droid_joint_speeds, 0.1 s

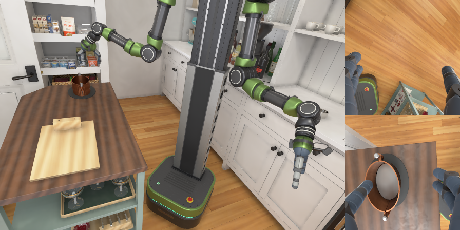R joints 79 5 105 15 -69 133, 175 -720 202, -19 -25 -95, -79 62 -1, 99, tips 0 -58 145, 12 57 146, -12 58 147. L joints 58 -1 94 49 -63 97, 408 568 109, 27 20 -94, 96 -18 24, 126, tips 0 75 145, 12 -74 147, -12 -74 147. Torso joints 840. Base. Camera 1120 371 629, -78 -37 -50, -47 87 10

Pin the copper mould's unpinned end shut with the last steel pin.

[0.00, 0.00, 0.00, 0.00, 0.00, 0.00, 0.21, 0.000, 0.000, 0.000, 0.000, 0.000, 0.000, 0.000, 0.000, 0.000, 0.00, 0.00, 0.00, 0.00, 0.00, 0.00, 0.00, 0.000, 0.000, 0.000, 0.000, 0.000, 0.000, 0.000, 0.000, 0.000, 0.000, 0.000, 0.000, 0.00]
